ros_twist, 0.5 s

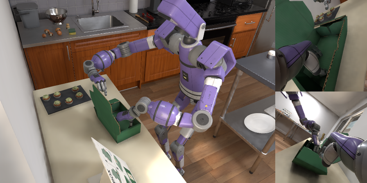R 523 -164 970, 1 64 -77, 1 77 64, 0, tips 21 44 80, 18 46 124, 6 43 75, -10 40 66. L 511 36 867, 1 -1 -100, -73 68 -1, 53, tips 15 -11 124, 21 -79 125, 4 -80 125, -12 -81 121. Base. Camera 947 782 1772, -46 -65 -60, -84 54 5

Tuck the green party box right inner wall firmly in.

right_twist: {linear: {x: 0.000, y: 0.000, z: 0.000}, angular: {x: 0.00, y: 0.00, z: 0.00}}
right_gripper: {position: 0.067}
right_thumb: {thumb_x: -0.011, thumb_y: -0.095, thumb_z: 0.089}
right_index: {index_x: 0.003, index_y: 0.106, index_z: 0.003}
right_middle: {middle_x: -0.004, middle_y: 0.093, middle_z: 0.102}
right_ring: {ring_x: -0.006, ring_y: 0.080, ring_z: 0.111}
left_twist: {linear: {x: 0.000, y: 0.000, z: 0.000}, angular: {x: 0.00, y: 0.00, z: 0.00}}
left_gripper: {position: 0.039}
left_thumb: {thumb_x: 0.002, thumb_y: -0.002, thumb_z: 0.002}
left_index: {index_x: 0.000, index_y: 0.000, index_z: 0.000}
left_middle: {middle_x: 0.000, middle_y: 0.000, middle_z: 0.000}
left_ring: {ring_x: 0.000, ring_y: 0.000, ring_z: 0.000}
cmd_vel: {linear: {x: 0.000, y: 0.000}, angular: {z: 0.000}}
